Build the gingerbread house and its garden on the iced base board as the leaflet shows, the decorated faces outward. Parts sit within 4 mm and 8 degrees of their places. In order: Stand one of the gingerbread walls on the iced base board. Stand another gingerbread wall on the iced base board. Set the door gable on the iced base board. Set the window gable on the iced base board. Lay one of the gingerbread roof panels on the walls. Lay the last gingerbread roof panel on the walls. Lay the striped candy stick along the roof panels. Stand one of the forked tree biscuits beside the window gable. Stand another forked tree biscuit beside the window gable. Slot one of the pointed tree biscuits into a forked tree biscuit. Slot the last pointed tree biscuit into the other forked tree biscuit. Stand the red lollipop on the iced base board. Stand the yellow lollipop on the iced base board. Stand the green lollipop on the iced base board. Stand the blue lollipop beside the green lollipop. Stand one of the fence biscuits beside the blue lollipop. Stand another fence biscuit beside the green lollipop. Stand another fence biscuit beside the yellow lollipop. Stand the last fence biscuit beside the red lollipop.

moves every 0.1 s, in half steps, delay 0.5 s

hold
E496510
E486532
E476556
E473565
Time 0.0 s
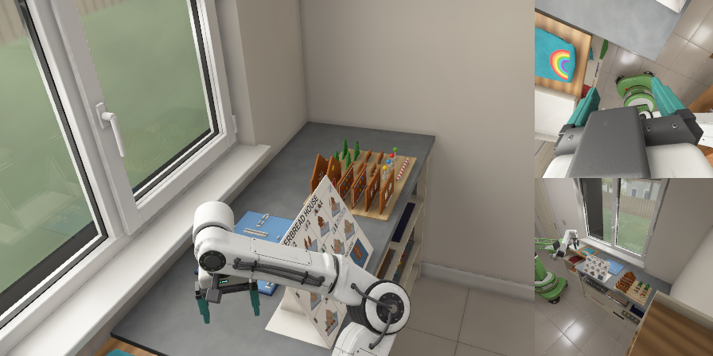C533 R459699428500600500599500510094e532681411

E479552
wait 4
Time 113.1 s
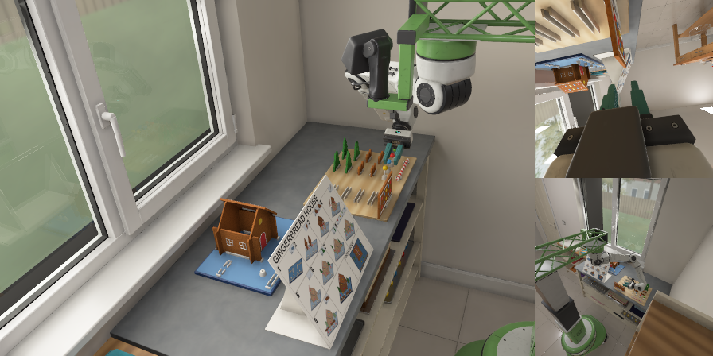C533 R584730623458547422588501453026e563647634

R488506479535500481500
R491504478534500481500
R490504480533500482500
R490504480533500482500
R490502480535500481500e447474426
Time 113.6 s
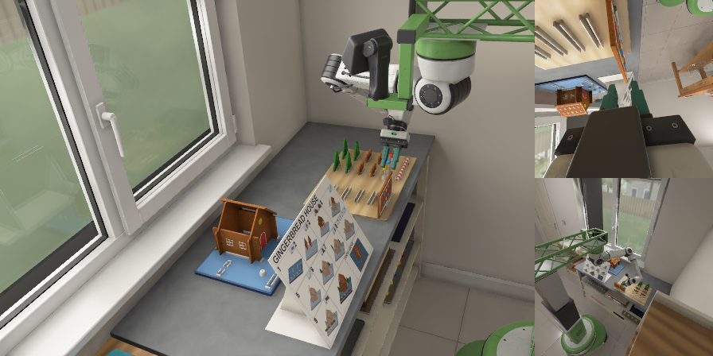C533 R581732617469575442589501454026e541641621

R490502480535500481500e448474420
R490502480533500482500e450482414
R490502480533500482500e458492411
R493508483527498486500
R495516487520500490500
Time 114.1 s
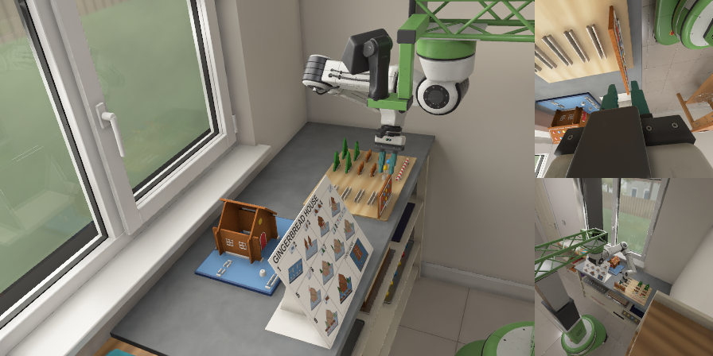C533 R578734611483594469589501454026e525634605

R498524495512500494500
R499526497
R500518500
hold
hold
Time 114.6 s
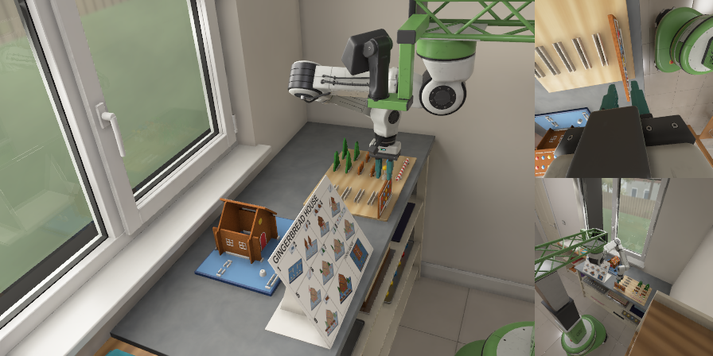C533 R575735606498600497589500455026e513630583

hold
R500516500
R500530500
R500532500
R501526498
R501516498
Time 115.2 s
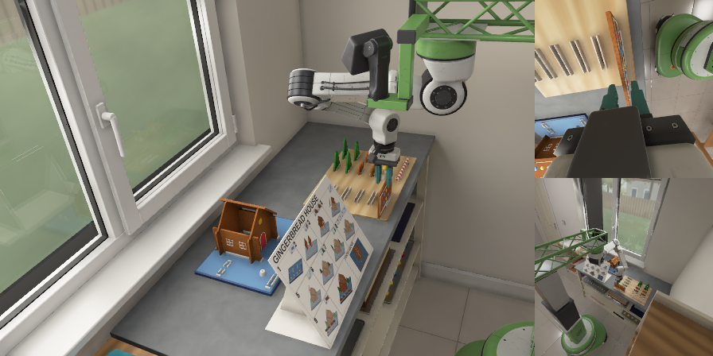C533 R575739606500600500589500455026e512635579

hold
hold
R500498500500500500474
hold
hold
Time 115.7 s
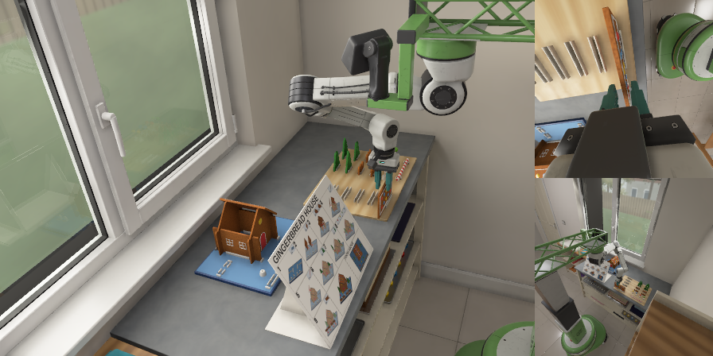C533 R575746606500600500589500455026e512640580

hold
hold
hold
hold
hold
hold
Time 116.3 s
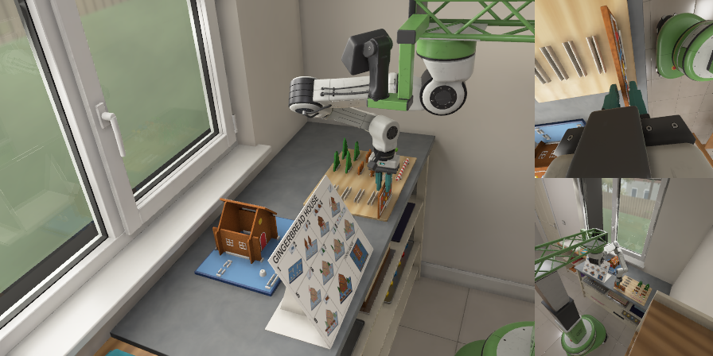C533 R575746606500600500589500455012e512641579

hold
Re498510490
Re493536463
Re490556442
R500500500e493562437
Re499566437
Re504570436
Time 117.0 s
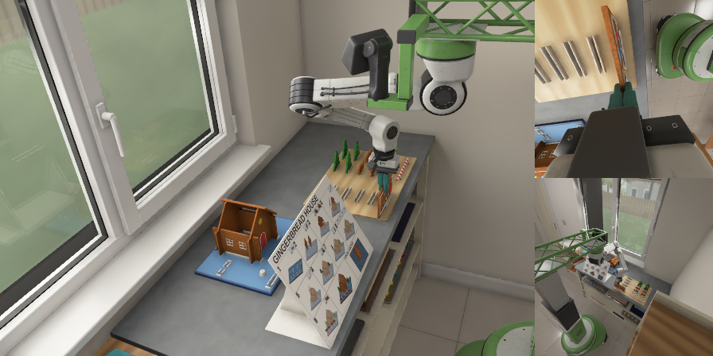C533 R575746606500600500589500455006e512641579

Re511572436
Re515568441
R500490500e518558449
R500470500e510532465
R496446500500502500500
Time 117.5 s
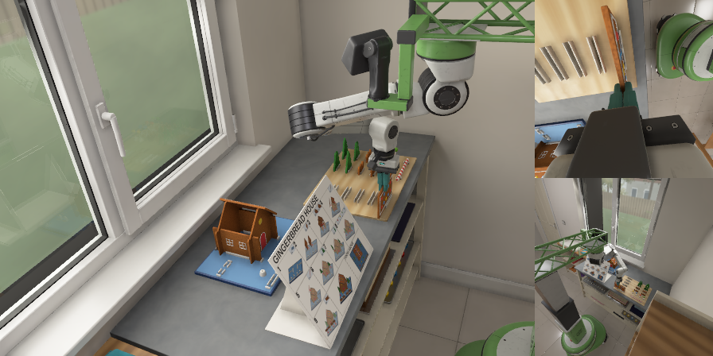C533 R575746606500600500589500455006e511654566

R482422500500506500500
R465408499500512500500
R446408496500518500500
R431414496500522500500
R423420494500526500500
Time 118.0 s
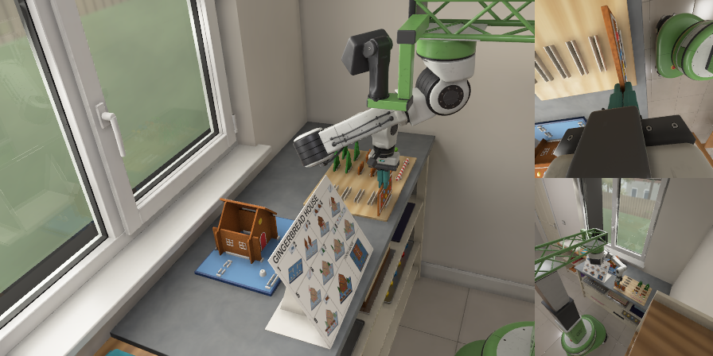C533 R575740606500600500589500454006e514668552

R417426493500528500500
R413432492500530500500
R405444490500532500500e511476426
R400458487500534500500e518522429
R395474483500536500500e520534434
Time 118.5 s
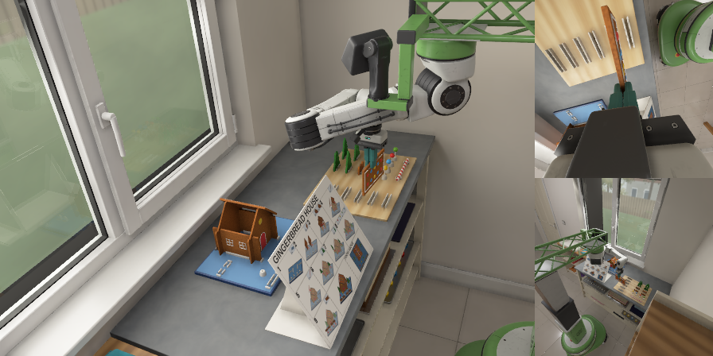C533 R560717605500600500579500439006e508647541

R394488480498538499500e517520450
R398498478495538497500e512512470
R404500478488534497500e503506493
R408500474482532496500e497500512
R413500474478532494500e491492523
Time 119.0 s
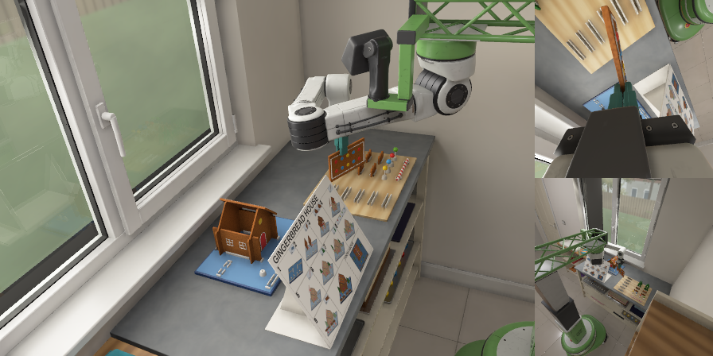C533 R537704603500600500560500420006e510642526

R414500472478532494500e491490524
R413498469479532497500e491482524
R413498469479532499500e490486531
R414498468476532500500
R414498468478532500500
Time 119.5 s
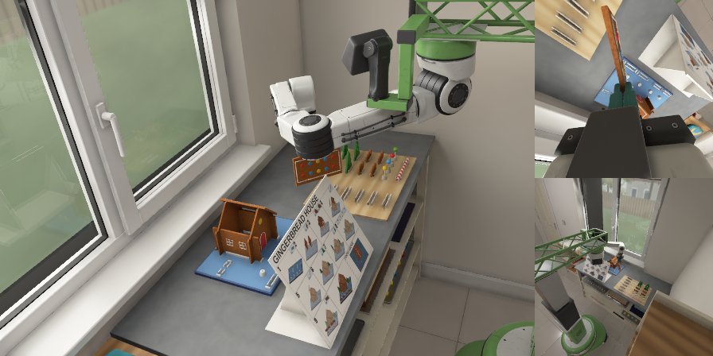C533 R508703596504599487529487405006e512644521

R411496464478532500500
R412498462477532502500e492460531
R412498462478532505500e493448534
R412498462479532508500e494460531
R411502460479532508500e497480525
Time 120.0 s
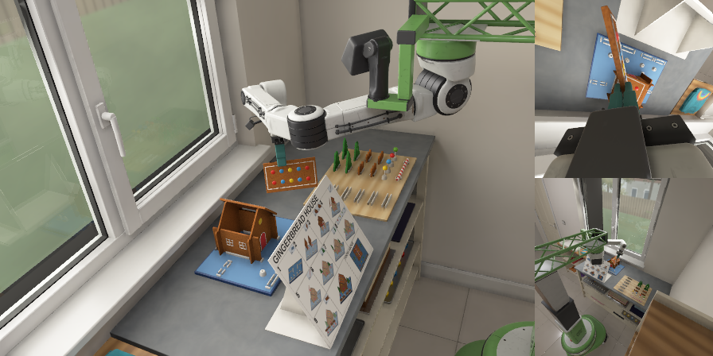C533 R487703588501595469503469405006e510641526

R413516460479532508500
R420540464480530508500
R434560471485524508500
R456576481490516506500
R477572489494510504500
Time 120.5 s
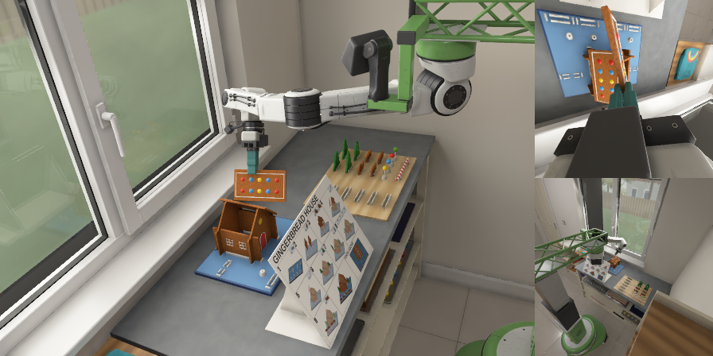C533 R463703578488587452478451416006e508631535

R491554496
R499530502
R501512503
R502504501
hold
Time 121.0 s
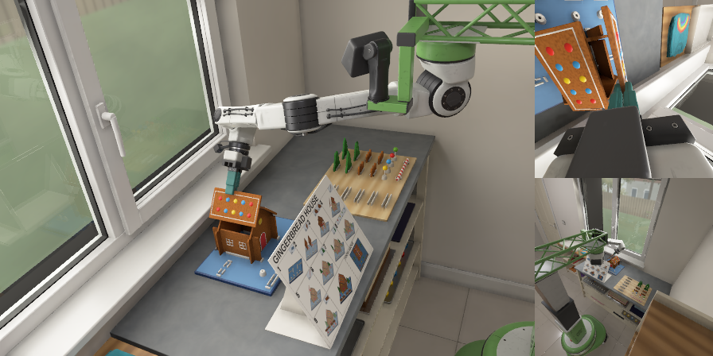C533 R446716570473579445465438429006e507637540

hold
R500500500
R500504500
R500506500
R500506500
R500506500
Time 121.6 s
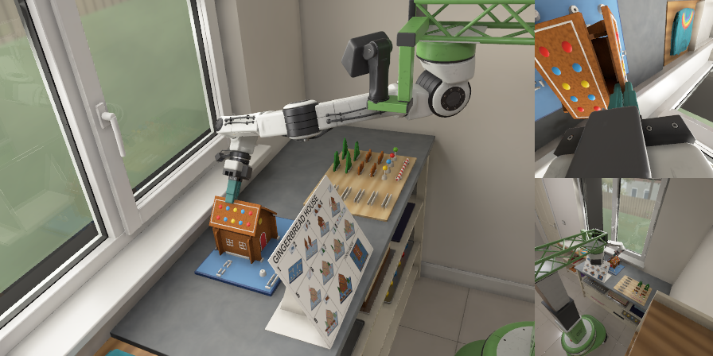C533 R446722570472578445464438430006e508642542

R502508501
R503508499
R501508498
R500506500
hold
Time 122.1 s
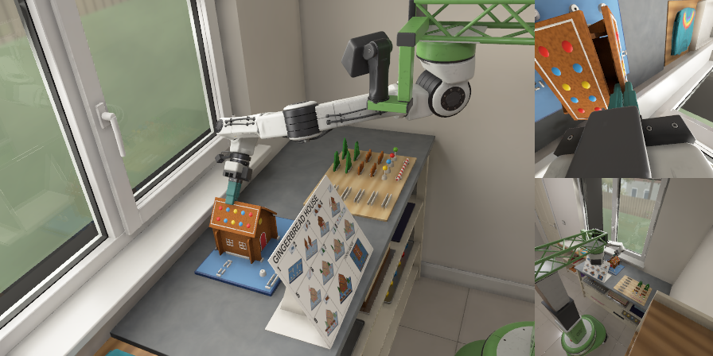C533 R445724570472578445464438430006e508643542

hold
hold
R501498498500500500510
R501498498500500500507
hold
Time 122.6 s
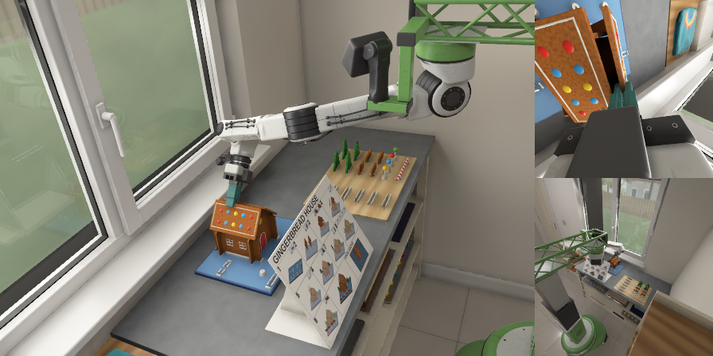C533 R445726570472578445464438430006e508645542

hold
hold
hold
hold
hold
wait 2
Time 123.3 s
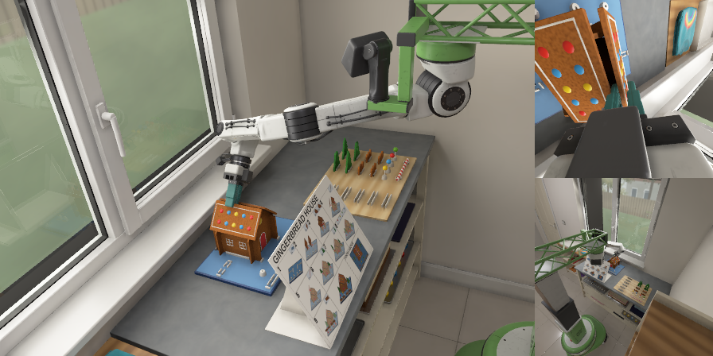C533 R445726569471578445464438430016e508645542

R505490509
R508478515
R507466517
R509464513500498500517
R528472520503494499500
R553486532505486498500
R579496544508478497500
R596500555509474495500e500504509
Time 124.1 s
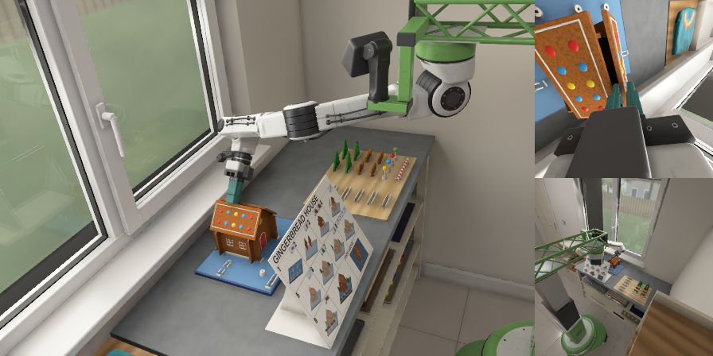C533 R447723571471578445464438430013e508643543

R603502558512472494500e499508515
R605502559511472496500
R604502561512472497500e499508515
R604502561512470497500e499500521
R602500560512470497500e499502520
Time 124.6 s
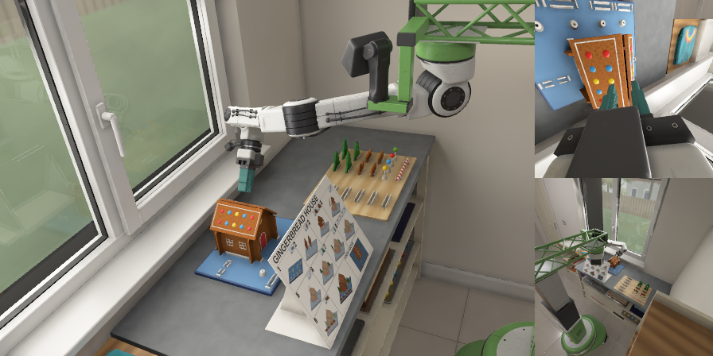C533 R460718580479581446472442424030e507641543

R602500560512472497500e500498524
R604502561512472499500e500500529
R601502562512470499500e501512525
R601502562513470500500e503526526
R601500562513470502500e504526529
